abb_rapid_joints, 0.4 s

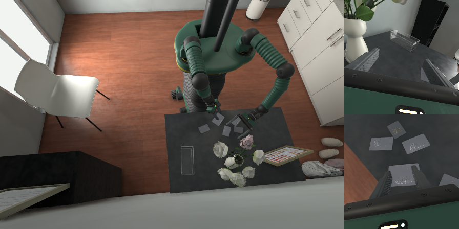R joints 9 73 21 127 163 43 -42, 408 -3 800, 40 47 -79, 77 -64 0, 50. L joints 19 81 12 87 90 62 12, 569 34 888, 37 -89 -27, -92 -38 0, 110. Torso joints 734. Base. Camera 844 -508 2105, -36 10 -93, 20 98 3
T_ROB_R: MoveAbsJ [9.0,72.9,20.8,127.3,163.5,43.0,-42.4], vmax, fine, tool0;
T_ROB_R: g_MoveTo 49.9;
T_ROB_L: MoveAbsJ [19.1,80.7,11.7,87.4,89.6,62.2,12.3], vmax, fine, tool0;
T_ROB_L: g_MoveTo 110.0;
Set_torso [733.8];
Set_base [0.0,0.0,0.0];

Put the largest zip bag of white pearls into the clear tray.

T_ROB_R: MoveAbsJ [4.3,76.8,18.7,121.5,163.0,43.1,-38.5], vmax, fine, tool0;
T_ROB_L: MoveAbsJ [19.1,80.9,11.7,87.2,89.6,62.2,12.3], vmax, fine, tool0;
Set_torso [734.9];
